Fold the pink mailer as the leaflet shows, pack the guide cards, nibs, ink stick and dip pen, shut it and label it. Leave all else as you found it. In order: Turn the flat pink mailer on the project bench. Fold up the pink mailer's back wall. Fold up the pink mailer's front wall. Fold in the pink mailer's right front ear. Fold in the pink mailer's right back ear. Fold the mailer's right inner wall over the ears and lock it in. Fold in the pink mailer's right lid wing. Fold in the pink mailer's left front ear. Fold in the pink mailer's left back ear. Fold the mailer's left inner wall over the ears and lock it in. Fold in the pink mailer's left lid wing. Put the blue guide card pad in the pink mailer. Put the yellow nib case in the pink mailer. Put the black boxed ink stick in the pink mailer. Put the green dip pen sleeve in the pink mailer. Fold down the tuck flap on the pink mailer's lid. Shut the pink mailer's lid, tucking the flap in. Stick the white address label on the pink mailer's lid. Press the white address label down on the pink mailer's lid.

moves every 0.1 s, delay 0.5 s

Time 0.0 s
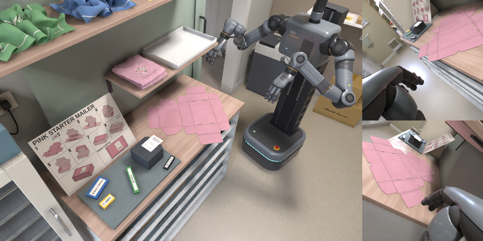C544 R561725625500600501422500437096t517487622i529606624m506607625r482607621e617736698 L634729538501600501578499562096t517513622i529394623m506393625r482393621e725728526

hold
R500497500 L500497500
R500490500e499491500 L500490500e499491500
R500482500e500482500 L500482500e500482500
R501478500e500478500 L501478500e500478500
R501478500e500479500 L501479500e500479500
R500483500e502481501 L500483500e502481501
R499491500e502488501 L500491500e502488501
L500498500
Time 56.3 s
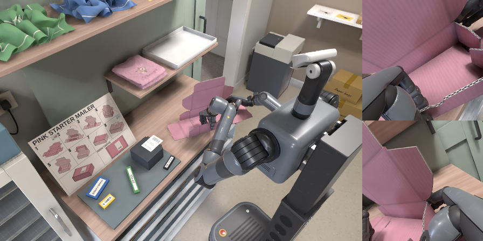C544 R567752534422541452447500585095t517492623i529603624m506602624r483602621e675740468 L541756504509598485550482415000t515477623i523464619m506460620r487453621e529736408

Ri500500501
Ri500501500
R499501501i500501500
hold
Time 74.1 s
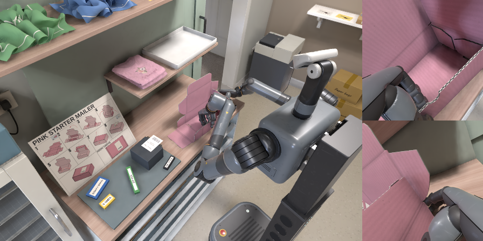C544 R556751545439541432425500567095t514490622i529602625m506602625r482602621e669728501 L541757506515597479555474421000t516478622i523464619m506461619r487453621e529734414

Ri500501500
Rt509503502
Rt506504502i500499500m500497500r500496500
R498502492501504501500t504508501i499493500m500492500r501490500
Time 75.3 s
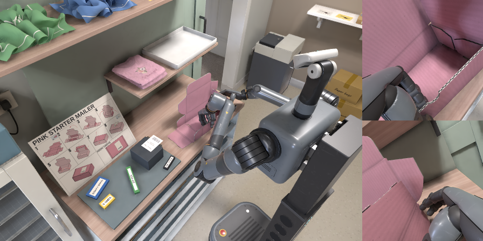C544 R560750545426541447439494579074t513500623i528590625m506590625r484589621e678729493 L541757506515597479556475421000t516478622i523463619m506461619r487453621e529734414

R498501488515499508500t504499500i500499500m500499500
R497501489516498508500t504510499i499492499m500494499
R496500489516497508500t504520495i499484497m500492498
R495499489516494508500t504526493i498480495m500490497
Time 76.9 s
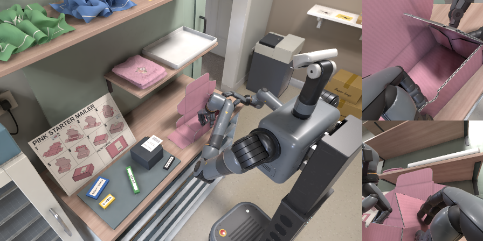C544 R564746537415540466448424539021t514533621i526572625m506570625r485571621e668740476 L540757507515597479556475421000t516477622i523463619m506461619r487453621e528734414

R496502494506495501500t503500501i500497500 L501505502
R494503491511490502500t503501500i500496499 L502508503501500500500
R492504490513488502500t503502500
R491505489514488502500t503502500i500496499
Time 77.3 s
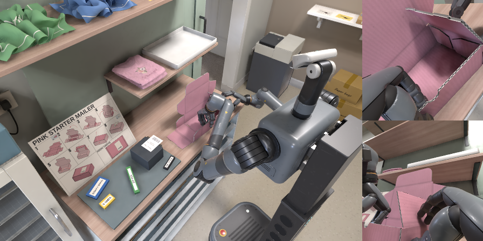C544 R564746538415540466448424538038t517518624i526574625m506570625r485571621e668740476 L540757506515597479556474421000t517476622i523462620m506461619r487453621e528734414

R491505490514488503500t504503500
R492504491513487503500t504504500i500497500
R492504492512487502500t504505500
R493504492512487502500t504507499m500498500
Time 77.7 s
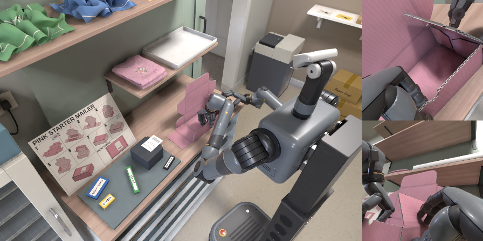C544 R564745537417542464447420528036t516519624i526572625m506570625r485571621e666740478 L540757507514597480556475421000t516477622i523462619m506461619r487453621e528734414

R493505492513487503500t504508499 L502507503
R493505493511488503500t504509499
R494505495506493502500t504509499i500498499
Rt503510499
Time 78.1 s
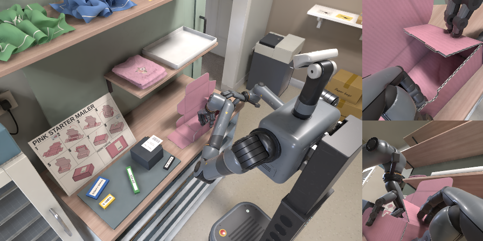C544 R563745535422547460448414500036t516518624i526570625m506571625r485571621e662739486 L540757507515597480556475421000t516477622i523462619m506461619r487453621e528734413

Rt502511499
Rt502512499i500499500
Rt502513498
R494508496498497501500t502513498
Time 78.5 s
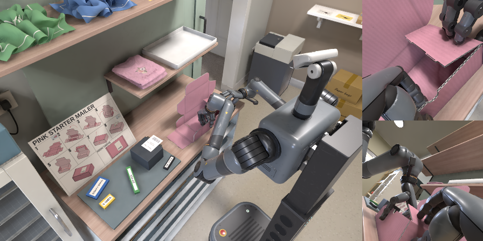C544 R563746533428553456453415475035t517519624i526570625m506571625r485571621e658736493 L540757507515597480556475421000t516477622i523462619m506461619r487453621e528734414

R494511495498496502500t502514498m500498500
R493511495t502513498m500497499
R492511494499498500500
R490511493503497494500m500494498
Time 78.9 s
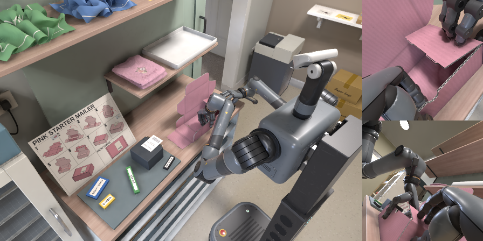C544 R563746533428554456454416472034t518519624i526570624m506571625r485571621e657736494 L540757507515597480556475421000t516477622i523462619m506461619r487453621e528734414

R489510492507496488500i500496499m500493498
R488509491509496486500t501508499m500493498
R489510492510496485500i500496500m500493499
R490512492510495484500t501508499
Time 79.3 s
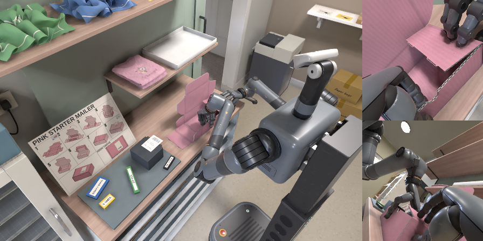C544 R564747534430553453456415470032t518524623i526572625m506573626r485571621e656735495 L540757507514597480556475421000t515477622i523462619m506461619r487453621e528734413

R490512492510495484500
R491512492511495484500i500499500
R491513493511495484500t501507500m500495500
R491513494511495485500m500496500e497489513
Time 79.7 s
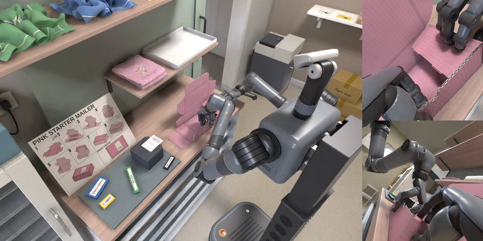C544 R563747533440567457446426460029t518525623i526569624m506572624r485571621e657733499 L540757507515597480556475421000t516477622i523462619m506461619r487453621e528734414

R492513494511495485500i500501500
R492514495511495485500m500498500
R493514497510495487500t500508499i500502500
R495511498505497493500m500499501
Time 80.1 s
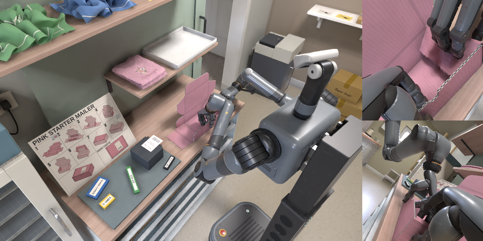C544 R562748532462587469434451443027t517525623i525568624m506569624r485571621e658728504 L540757506515597480556475421000t516477622i523462619m506461619r487453621e528734413

R497510499501499498500
Rt498510498m500500501
Rt498510498
R498509500500500499500t498505499i500498500m500499500r500497500
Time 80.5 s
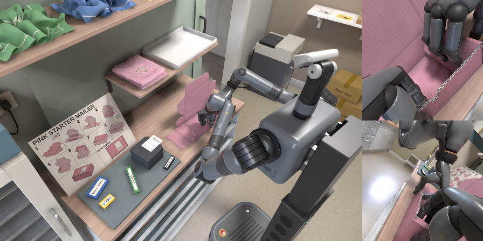C544 R560750531484598485431478431030t518522624i526569624m506568624r485571621e656723511 L540757506515597480556476421000t516477622i523462619m506461619r487453621e529734413

R498511501504501494500t499502500i500496500r500496500
R498513502508501490500t499500500r500496500
R498511502507500491500t500507499i500499500m500498500r500495500
R501508503504500495500t501520495i500494498m500495498 L502508504
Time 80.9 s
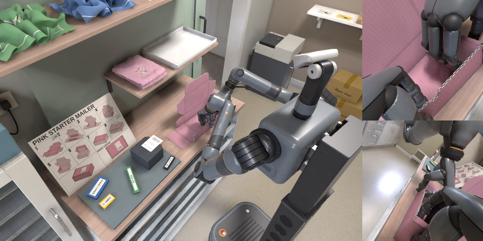C544 R560751531488599489431484429030t518522624i526570624m506568625r485571621e655721512 L540757506515597480556476421000t516477622i523462619m506461619r487453621e529734413

R502505504t503531490i499488496m500492497
R502504504498500502500t503530490i499487496m500492497r500496499
R501503503495500505500t503527490i499487496m500492497
R500502501492500508500t503524491i499489497m500493498r500497499
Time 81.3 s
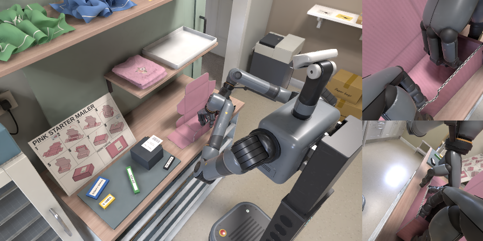C544 R560753531496600496430494429029t517522624i525567624m506568625r486567621e654720514 L540757506515597480556475421000t516477622i523462619m506461619r487453621e529734413

R498501500491500509500r500498500 L502507503
R498502501491500509500t504522492i499492498m500496500
R499502501491500508500r500499500 L502507503
R499503501491500508500m500496499r500498500
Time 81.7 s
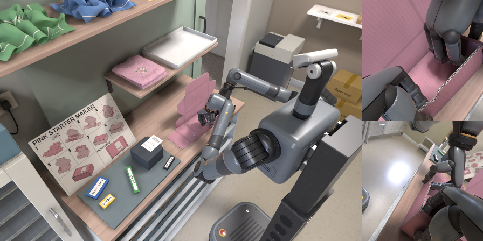C544 R561754533499600499430499429013t517532622i525561623m506562623r486563621e654720514 L540757507515597480556475421000t516477622i523463619m506461619r487453621e529734414

R499503501493500507500i499490496
R499503501494500506500m500495498
Rt503520492r500497499
R499504500
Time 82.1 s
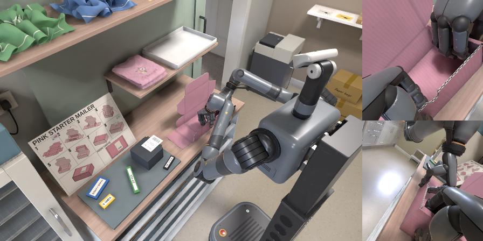C544 R562754534487598486431481431004t517536621i524557623m506558622r486560620e656722512 L540757507515597480556475421000t515477622i523463619m506461619r487453621e529734414

hold
R498503500
hold
hold
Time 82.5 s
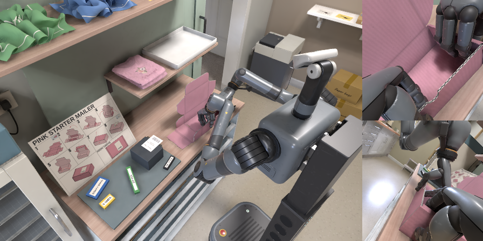C544 R562754534478595477433468433004t517537621i524558623m506558623r486560620e656723510 L540757507515597480556475421000t516477622i523463619m506461619r487453621e529734414

R497504500496499494500t503517493i499491496m500495498 Lt503477494i500505498m500500501
R496504501492499487500t502514495i500493496m500496498 Lt503481496i500503499m500499502
R495505501491499484500t502512496i500494497m500497499 Lt503484497i500502499m500498502
R495505500491498484500t502510497i500495498m500498499r500498499 Lt502485497i500501499
R495506500491498484500t502508498m500498500 Lt502486497i500499500
R495507500491499484500t502508498i500496499m500499500r500499500 Lt502486498
R495507499491499484500 Lt502487498i500498501m500499500
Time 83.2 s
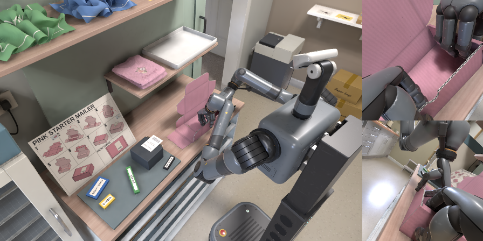C544 R562754534481595476433470433004t517537621i524558623m506558623r486559620e654723511 L540757507515597480556475421000t516477622i523463619m506461620r487453621e529734414

R496507499491498484500t501508498i500497499 Lt503489498
R497509498491499485500t501508498i500498499 Li500501499
R498511498491499487500t501507498 L499505502500499500500t503491499i500502499
R499512497492499490500
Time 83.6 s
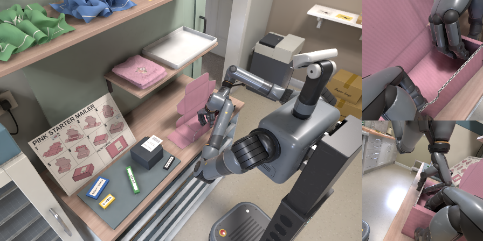C544 R562754534505593464428478434005t517536621i525558623m506558623r486558620e644718517 L540757507515597480556475421001t516479623i523464619m506459622r487453621e528734414

R501514496493500492500
R502515496495501494500t501510497 L500504502
hold
Ri500499500 Lt502492499m500499501
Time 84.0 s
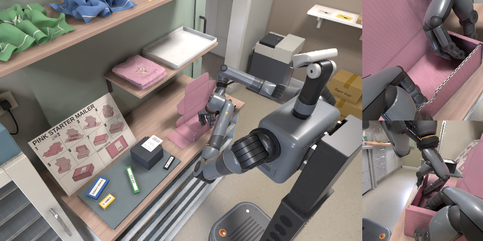C544 R562755534526585453425487435005t518536622i524557623m506558623r486558620e632712519 L541758507515597480556475421001t515478622i523461620m506458622r487453621e529734414

hold
R502513497496501496500t501508498 Lt502488498i500504498m500501500
R501508498500501501500t500503500i500499500 Lt503478494i499509495m500504498
R501501498505502506500t500499500i500501500m500501500r500501500 Lt504477493i499510494m500504497
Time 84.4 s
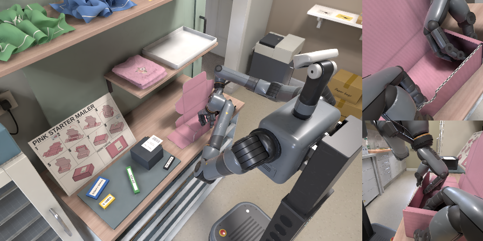C544 R561755534534579449426489434007t517534622i524557622m506558623r486558620e626710519 L541758507515597480556475421001t516477623i523461620m506458622r487453621e529734414

R502495497507501509500t499499500m500502500r500502500
R502490498509500510500t500499500i500502500m500502500r500502500 Lt504477493
R500485499511500509500t501499500i500503500m500503500r500502500
R500481500512500508500t501496500i501507500m500508500r500505500
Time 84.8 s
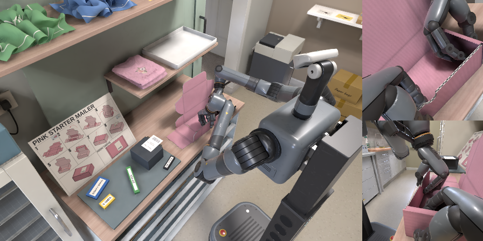C544 R561755534533581451426490434007t518534622i524557623m506558623r486558620e626710519 L541758507515597480556475421001t516477623i523461620m506458622r487453621e529734414

R500479501513500508500t500494500i501508501m500510501r499507500 Lt503478494i499510494
R499479502513499507500t500493500i501507501r499508500
R498481506513499507500t500496501i500505502m500503501r499507500
R498486511513501507500t500499501i500503501
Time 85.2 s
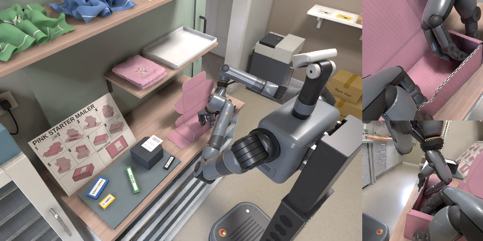C544 R561753533520590463427488433013t517530623i525559623m506560623r486561620e637714519 L540758507515597480556475421000t516476622i523461620m506461619r487453621e529735413

R497492518512503506500r500501500
R496498523511504504500r500498500
R498506517507502502500
R500513507
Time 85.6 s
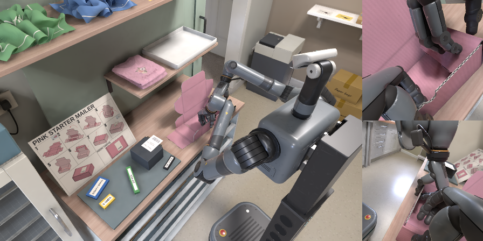C544 R561743534509598482429494430029t517523623i525567624m506570624r485570621e645714519 L540758507515597480556475421000t516476622i523461620m506461619r487453621e529734414

R502518503
R502523504 Li499512493
R503523504i500501501m500501500
Ri500502502m500502501
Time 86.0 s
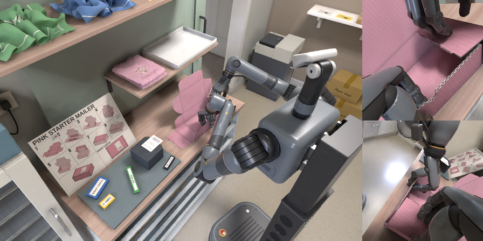C544 R559740542501600499426500432030t517523624i526569625m506570625r485571621e649713520 L540758507515597480556475421000t516476622i523461620m506461619r487453621e529734414

hold
hold
R503513504t500494500i501509502m500509501r500505500
R503506504501501498500t500489500i502517502m500517501r499511500 Li499513492
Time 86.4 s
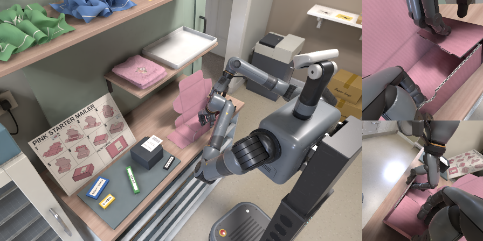C544 R559741542498600499427498432029t517523624i526569623m506569624r485571621e649713519 L541758507515597481557476421000t516475622i523460621m506461620r487453621e529734414

R502503504496501504500t500484500i502524500m500519500r499516500
R502501503492502510500t500482500i503527498m500524499r499516501
R501498501490503513500t500482500i502522497m500526497r498517500
R501497501489503514500t500484499i501508500m500523497r499513500
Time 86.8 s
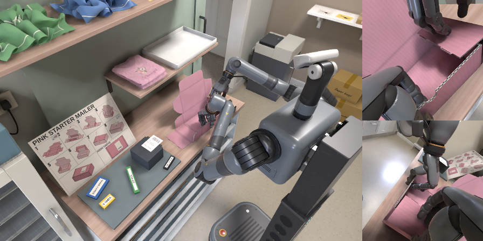C544 R559741542498600499427497432030t517523624i526569624m506569624r485571621e649714519 L541758507515597481557476421000t516475622i523460621m506461620r487453621e529734414

R501498502489503514500i500501501m500506500r499510499
R502499502489503514500m500496501
R501498501488503514500m500492502r500503500
R501498501488503514500i500499500
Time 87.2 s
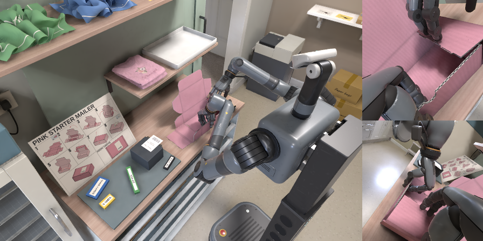C544 R559741543488599490426485435075t517505624i528598624m506595625r484589621e651715518 L540758507515597480556475421000t516476622i523462620m506461619r487453621e529735414

R501499502488503514500
R502500503488503514500
R503500505488503513500e499507493
R505500508487504512500
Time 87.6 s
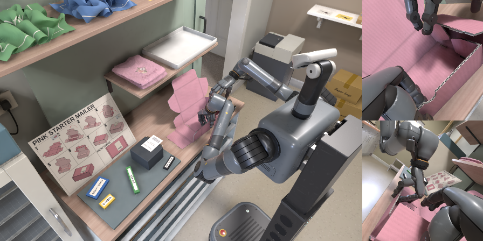C544 R559739543467591475429458443096t517492623i529603625m506605624r483601621e654720514 L540758507515597480556475421000t516476622i523462620m506461619r487453621e529734414

R507502512486506510500
R509506514485508506500
R507509510485509502500
R504511504486511499500
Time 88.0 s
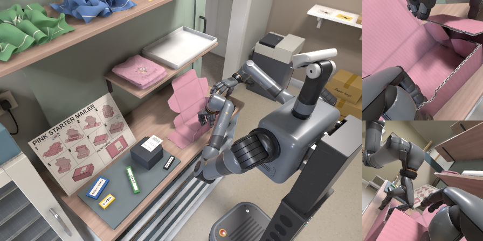C544 R559737543447576461438435456094t517492623i529602625m506602625r482602621e654725509 L540758507515597480556475421000t516476622i523462620m506461619r487453621e529734414

R504511502486512496500
R504510503486511495500
R504509506486510495500
R503507509486510494500
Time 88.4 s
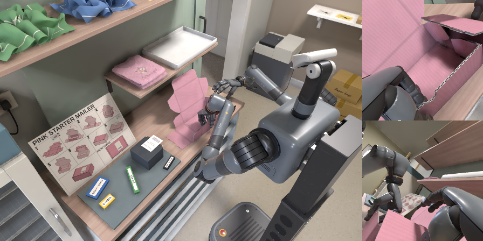C544 R562737547436561453444421475094t517492623i529602625m506602625r482602621e653728506 L540758507515597480556475421000t516476622i523462620m506461619r487453621e529734414

R503505511486510494500
R504505511486510494500 L500503501
R505505511486510494500 L500501501501501501500
R505505511486510493500 L501499501
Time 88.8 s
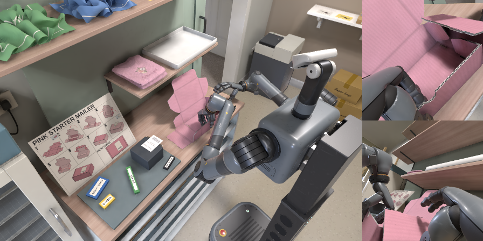C544 R564742548430553452438422505094t517492623i529602625m506602625r482602621e658732500 L540758507515597480557475421000t516476622i523462620m506461619r487453621e529734414

R503505511486509492500e513496501 L501499501501502501500
R501505510485507492500 L501500501500505501500t502479494i499514491
R500505509485504491500 L501500501500506500500
R498505508485502490500 L501500501500506500500
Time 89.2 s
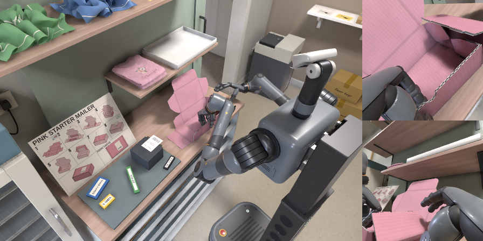C544 R565744553428549452433432531094t517492623i529602625m506602625r482602621e662733497 L540758507515597480556475421000t516476622i523461620m506461619r487453621e529734414

R496506508485500490500 L501500501500506500500
R495506507485498490500 L501500501500506500500
R495506506485497489500 L501500501500506500500
R495506506486497489500 L501500500500505500500
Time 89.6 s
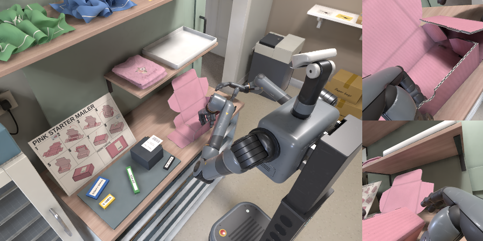C544 R566746557428547449431450552094t517492623i529602625m506602625r482602621e667732497 L541758507512597481553477418000t516476622i523461621m506461620r487453621e528734413

R494506506486497490500 L501500500500503500500
R495506506487497491500
R497504504492498494500
hold
